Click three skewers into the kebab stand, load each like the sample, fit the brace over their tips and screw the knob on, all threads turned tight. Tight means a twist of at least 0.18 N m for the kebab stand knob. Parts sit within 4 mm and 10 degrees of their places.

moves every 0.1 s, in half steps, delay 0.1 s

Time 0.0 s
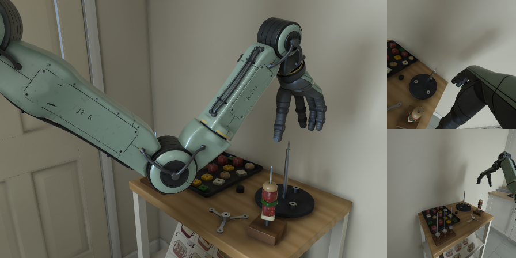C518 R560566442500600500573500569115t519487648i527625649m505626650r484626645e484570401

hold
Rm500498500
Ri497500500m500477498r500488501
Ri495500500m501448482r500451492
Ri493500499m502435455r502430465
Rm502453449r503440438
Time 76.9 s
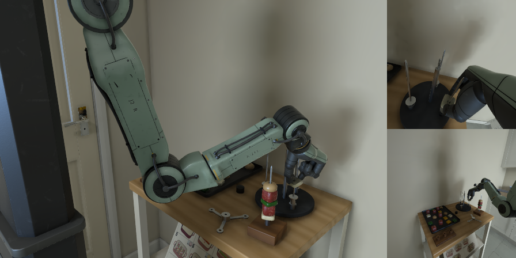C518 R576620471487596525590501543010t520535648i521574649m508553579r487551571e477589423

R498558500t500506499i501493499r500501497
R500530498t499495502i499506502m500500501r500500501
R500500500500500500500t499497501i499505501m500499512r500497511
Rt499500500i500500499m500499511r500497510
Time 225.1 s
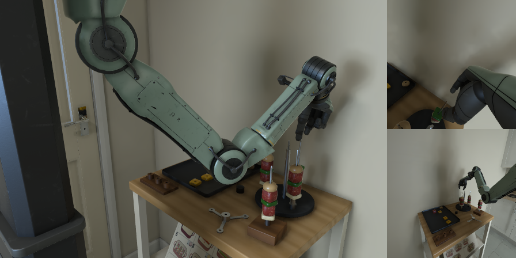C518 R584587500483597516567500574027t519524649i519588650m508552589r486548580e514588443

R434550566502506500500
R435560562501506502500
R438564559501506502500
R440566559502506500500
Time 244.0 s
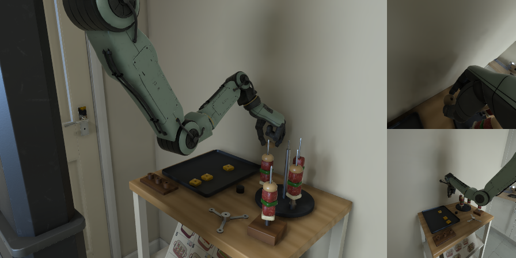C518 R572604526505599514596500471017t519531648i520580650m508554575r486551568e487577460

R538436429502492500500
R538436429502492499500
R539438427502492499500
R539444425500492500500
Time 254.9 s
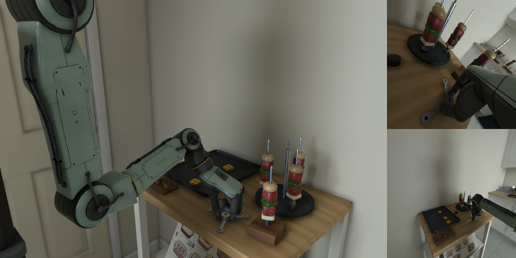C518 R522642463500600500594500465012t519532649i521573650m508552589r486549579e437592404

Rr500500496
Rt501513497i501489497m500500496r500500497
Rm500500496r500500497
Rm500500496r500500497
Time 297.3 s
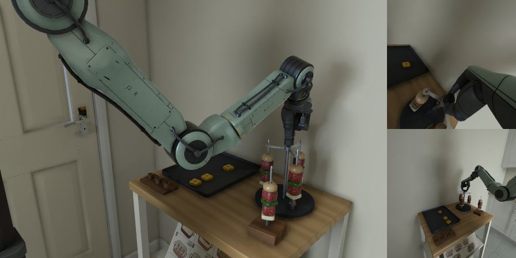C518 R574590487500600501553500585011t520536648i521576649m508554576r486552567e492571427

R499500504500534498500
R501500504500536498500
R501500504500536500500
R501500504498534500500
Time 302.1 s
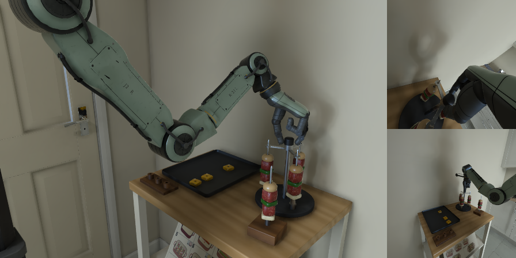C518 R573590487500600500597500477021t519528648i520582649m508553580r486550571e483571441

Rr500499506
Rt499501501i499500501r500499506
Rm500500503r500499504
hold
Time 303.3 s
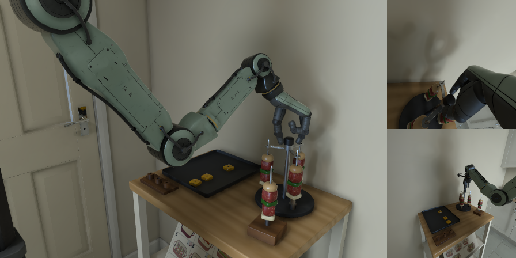C518 R574590487501600500600500507021t520528649i520583650m508552589r487549579e483574436

R500498500502470500500
R500500500500470500500
R500502500500468500500
R500500500502468500500
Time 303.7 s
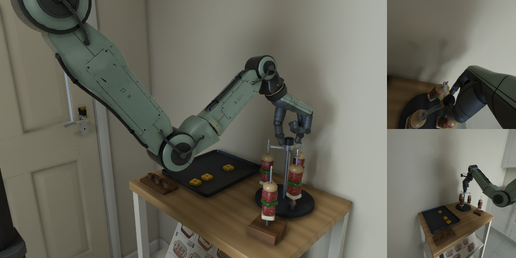C518 R574589487500600500595500531021t520528649i520583650m508552589r487549579e484574433

R500500498502468500500
R500500500500468500500
R500500500500470500500
R500500500500470502500
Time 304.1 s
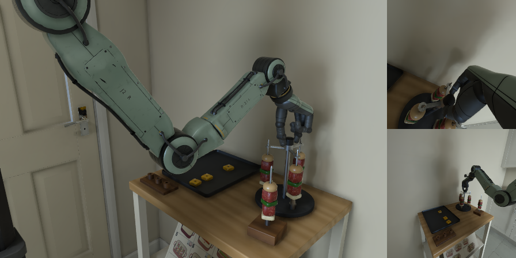C518 R574589487501600500585500553021t520528649i520583650m508552589r487549579e486574430

R500500500500468502500
R500498500502468500500
R500498500502470500500
R500500500500478500500
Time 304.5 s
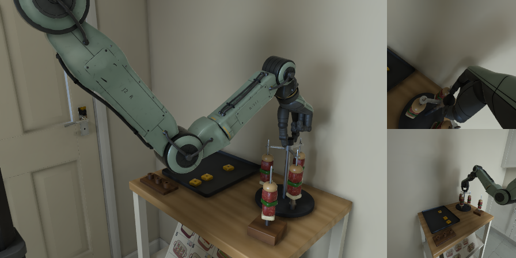C518 R574589488500600500569500572021t519528649i520583650m508552589r487549579e489572428

hold
R500500500
hold
Rt500502500i500497500
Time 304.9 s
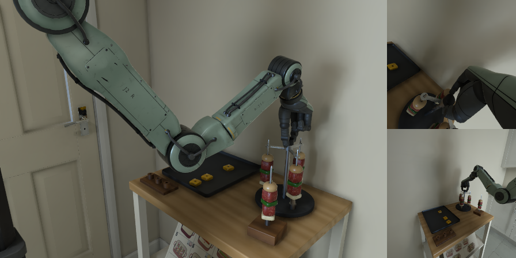C518 R574589488500600500564500577021t519528649i520583650m508552589r487549579e490572428

Rt500506500i501494500
Rt500506500i501493500
Rt500506500i501493500
Rt500500499i501493499
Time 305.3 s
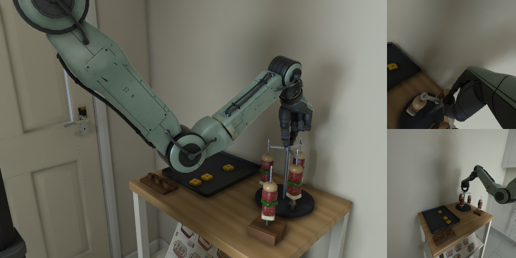C518 R574589487500600500564500577014t520532649i521578651m507552589r487549579e490572428

Rt500509498i501491498
Rt502521494i503481493m501500497r500500497
Rt503529491i504475490m501500496
Rt502520494i502483494r500500496
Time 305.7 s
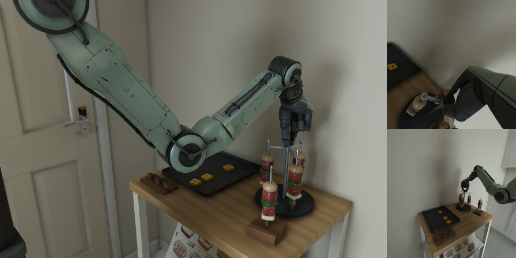C518 R574590488500600500564500577012t519533649i521575650m508552588r487549578e490572428

Rt502518495i502485495m500500496r500500497
Rt503521494i503482494m500500496r500500497
Rt503524493i503479493m500500496r500500497
Rt504527492i504476491m500500496r500501497
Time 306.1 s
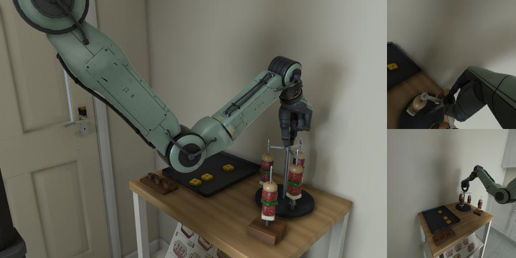C518 R574590488500600500564500577012t519533649i521575650m508552582r487549574e490572428

Rt504531490i505472489m500500496r500501497
R500498500500510500500t504532489r500501497
R500498500502526500500m500501497r500501497
R500498500500534500500t505531489
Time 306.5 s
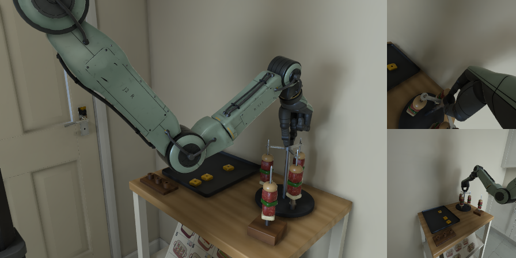C518 R574590488500600500568500573011t518534649i521575650m509552578r487550570e488573428

R500498500500534500500t507531489m500501498r500501498
R502498499500536500500
R502498499498536500500
R500498502498534500500
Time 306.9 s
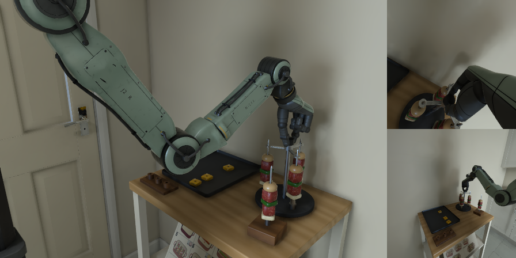C518 R574590487500600501585500552011t515534648i521574650m509554576r486551568e485574430

R497498503500534500500t511531489r500501500
R497498503500536500500
R500500502498536500500
R500500502498536500500t515531489
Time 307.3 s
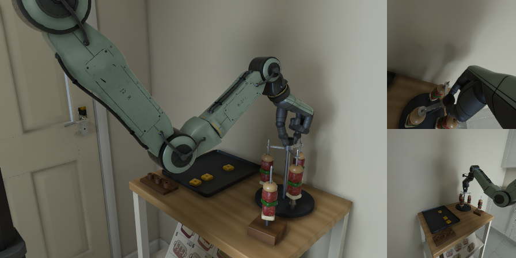C518 R574590487500600501596500528010t512535648i521573650m509554576r486552567e483574433

R498498501500536500500
R499498504500536500500t517531489
R499498504498536500500
R499498504498528500500t520531489
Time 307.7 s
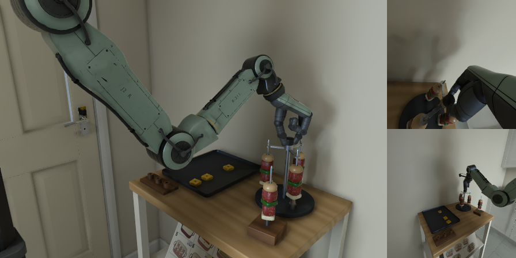C518 R574590487500600501600500502010t510535648i522573650m509554576r486552567e482573437

R499498504500520502500
R499498504500514502500
R500500502498512500500
R498498501498514500500t521532489i504475490
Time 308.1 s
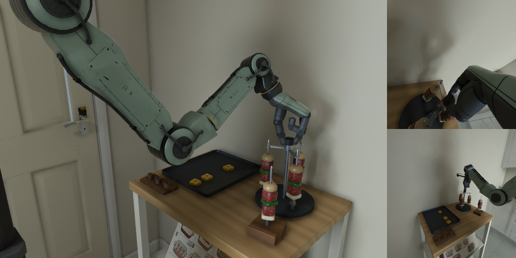C518 R574590487500600501599500488010t512535648i522573650m509554576r486552567e483572439

R497498503500514502500
R499500504500514502500
R501500506500512500500t521531488i500473488
R501500506500512500500
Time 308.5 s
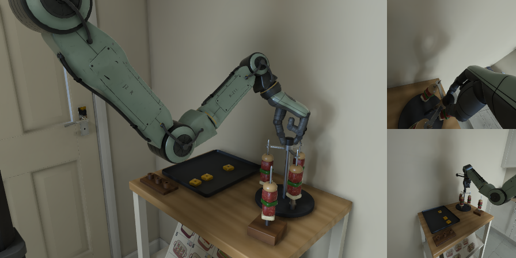C518 R574590486500600500598500479009t513535648i526573650m509554576r486552567e483571441

R501500506500514502500i502474489
R499498504500514502500t519533488i504476491
R500500500500494500500
Ri503475490
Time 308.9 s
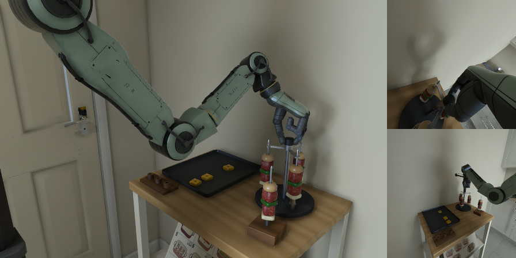C518 R574590487500600500596500472011t516534648i522574650m509554576r486552567e483571441

hold
hold
hold
R500500500500500500500
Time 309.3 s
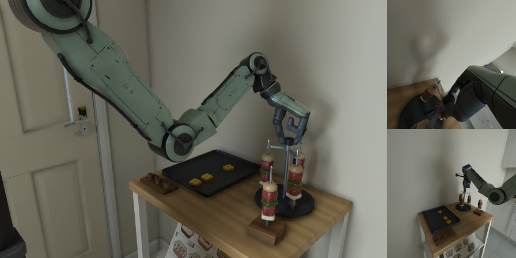C518 R574590487501600500597500477011t517534648i522573650m509554576r486552567e483571441

hold
R501500502
hold
R500500500500500500500
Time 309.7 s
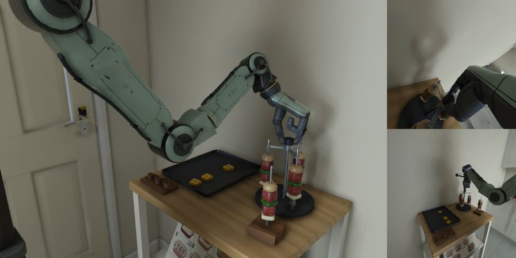C518 R574590486501600500598499478011t518533648i522573650m509554576r486552567e483571441

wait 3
Rt513523493i502482494
Rt504507499i500495499
Rt500499500i500501500
hold
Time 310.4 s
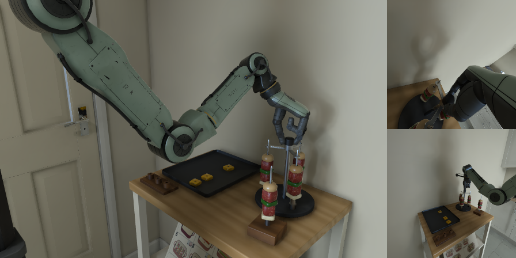C518 R574590486501600500598499479013t518532649i522574650m509554576r486552567e483571440

Rt501500500i500501500
Rt501500500
Rt501497500i499503500
Rt502495499i499508499m500499505r500498504
Rt502492499i498512499m500499507r500499506
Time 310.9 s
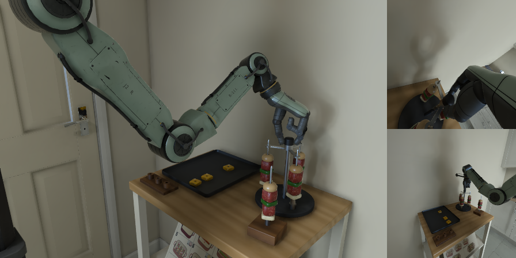C518 R574590486501600500598499478017t518530649i522577650m509553576r486552568e483571440

Rt501495500i498509500m499501508r500499506
Rm499500507r500499507
Rt500500501m500500506
R500494500500502500500t500501500m500500503r500498505
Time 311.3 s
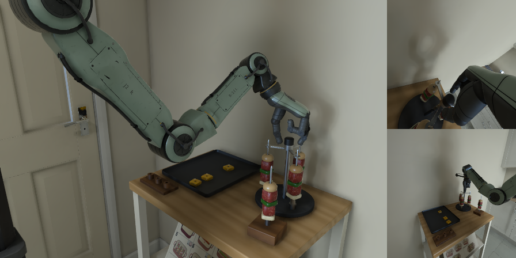C518 R574590486501600500597499478028t519523649i520588650m508553586r487550576e483571440

R500472500500504500500m500500503
R496452493500504500500
R482448465
R467458434
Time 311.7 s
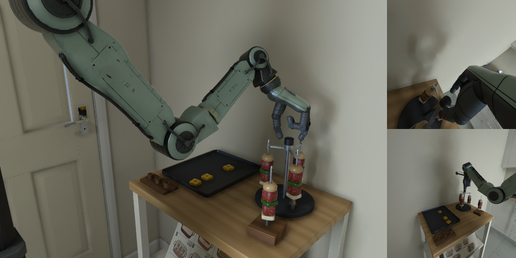C518 R573582485501600500597499476027t519524648i520588650m508552589r487548579e484570441

R458474413
R456490411
R462500427
R473502450
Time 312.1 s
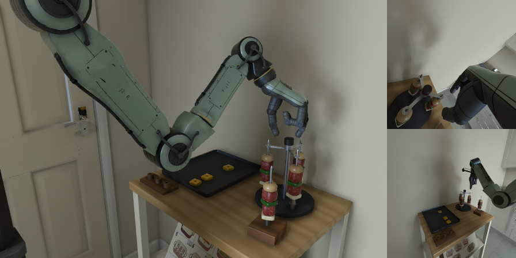C518 R564577467502600501597499475027t519524648i520588650m508552589r487548580e479577432

R488502474
hold
hold
hold
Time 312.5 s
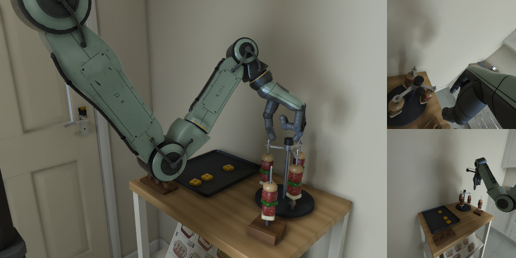C518 R561578462501600501597499475027t519524648i520588650m508552589r487548580e478578430

hold
hold
hold
hold
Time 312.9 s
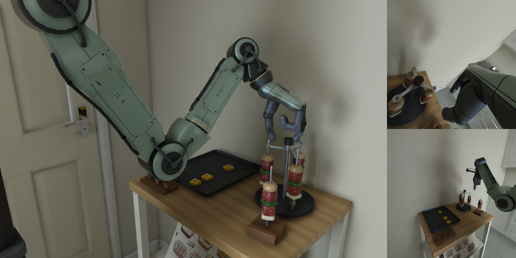C518 R561578462501600500597499475027t519524648i520588650m508552589r487548580e478578430

hold
hold
hold
hold
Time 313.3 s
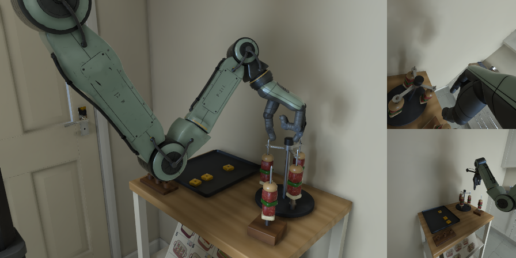C518 R561578462501600500597499475027t519524648i520588650m508552589r487548580e478578430

done
